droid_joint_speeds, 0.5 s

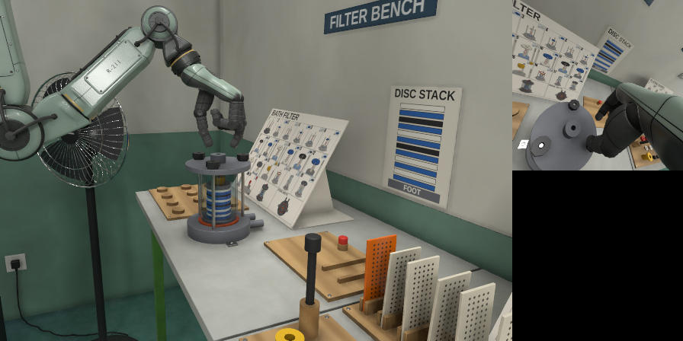R joints -29 -1 133 -15 -99 17, 471 178 222, 0 -1 -100, 100 8 -1, 21, tips 19 28 148, 20 84 150, 8 52 89, -14 48 79. Torso joints 769. Base. Camera 657 -651 353, -13 97 -23, 99 13 1

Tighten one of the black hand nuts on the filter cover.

[0.22, 0.06, -0.07, 0.56, 0.08, -0.69, 0.82, 0.000, 0.000, 0.000, 0.000, 0.000, 0.000, 0.000, 0.000, 0.000, 0.000, 0.000, 0.000, 0.000, 0.000, 0.000, 0.000]
